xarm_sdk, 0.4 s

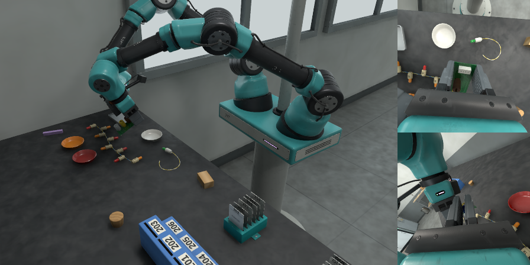R 684 -155 195, 47 88 -7, 74 -44 -50, 9. L 635 -74 157, -47 -2 -88, 3 100 -4, 39. Camera 995 898 693, -47 -72 -51, -84 54 0
right.set_servo_cartesian([684.2, -155.0, 195.2, -98.0, -59.7, -21.5])
right.set_gripper_position(77)
left.set_servo_cartesian([634.9, -73.7, 156.6, -177.4, -28.2, 177.0])
left.set_gripper_position(351)

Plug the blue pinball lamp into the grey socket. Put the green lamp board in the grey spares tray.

right.set_servo_cartesian([694.3, -129.4, 190.7, -94.2, -61.9, -25.4])
right.set_gripper_position(52)
left.set_servo_cartesian([615.3, -86.5, 166.8, -168.9, -29.4, 160.3])
left.set_gripper_position(261)
